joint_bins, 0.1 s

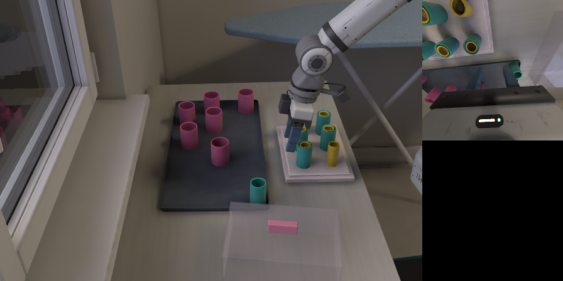R joints 8 12 121 -1 37 3, 511 -66 131, 17 -4 -98, 18 98 -1, 46. Torso joints 372. Camera 796 889 821, -8 -82 -57, -99 13 -4

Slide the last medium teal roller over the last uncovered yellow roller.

122 136 118 129 130 124 108 128
